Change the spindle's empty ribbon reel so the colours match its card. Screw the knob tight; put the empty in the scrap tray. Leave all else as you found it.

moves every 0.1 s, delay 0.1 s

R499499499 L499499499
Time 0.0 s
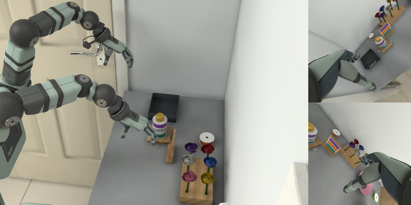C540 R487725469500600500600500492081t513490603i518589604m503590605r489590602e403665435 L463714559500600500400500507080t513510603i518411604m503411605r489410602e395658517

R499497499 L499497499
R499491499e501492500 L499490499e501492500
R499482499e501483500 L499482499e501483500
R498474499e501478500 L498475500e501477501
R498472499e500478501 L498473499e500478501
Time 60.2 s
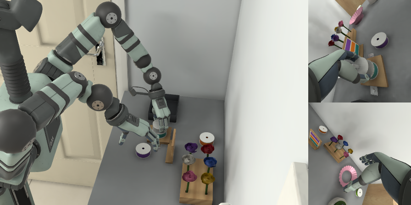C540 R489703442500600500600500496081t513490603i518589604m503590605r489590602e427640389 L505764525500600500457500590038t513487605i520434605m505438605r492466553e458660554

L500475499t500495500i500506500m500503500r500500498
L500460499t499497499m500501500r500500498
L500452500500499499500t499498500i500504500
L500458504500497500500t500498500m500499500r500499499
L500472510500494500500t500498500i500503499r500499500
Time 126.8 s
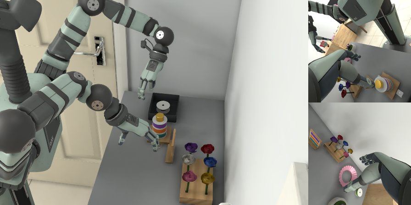C540 R489703442500600500600500496081t513490603i518589604m503590605r489590602e427640389 L493718526500600500545500589080t513509604i520413605m505412605r491466555e444645551

Lm500499500
hold
hold
hold
hold
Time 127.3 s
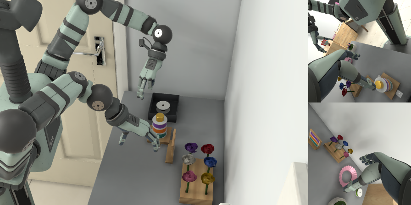C540 R489703442500600500600500496081t513490603i518589604m503590605r489590602e427640389 L493718526500600500544500590080t513510603i520411604m505410605r491466555e444645551

hold
hold
hold
hold
hold
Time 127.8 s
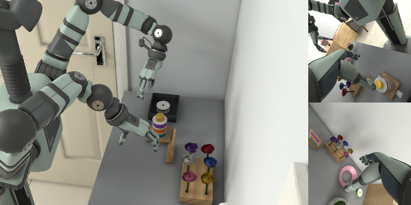C540 R489703442500600500600500496081t513490603i518589604m503590605r489590602e427640389 L493718526500600500544500590080t513510603i520411604m505410605r491466555e444645551

done
